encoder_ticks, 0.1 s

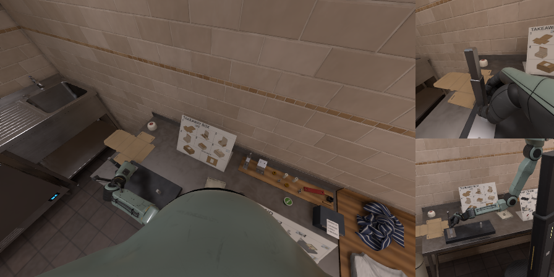R joints -70 20 67 -48 -56 122, 429 597 124, 24 63 -74, 94 -35 1, 16, tips 20 38 148, 31 73 149, 7 73 149, -13 51 67. Torso joints 841. Base. Head 6 53. Camera 104 8 963, 60 6 -80, 10 -100 0
1249,2275,2810,1504,1412,3431,16,20,38,148,31,73,149,7,73,149,-13,51,67,841,0,0,2048,2113,2651

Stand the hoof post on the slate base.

1252,2276,2810,1505,1413,3428,1,24,71,135,29,59,144,7,57,141,-13,51,68,841,0,0,2048,2113,2651
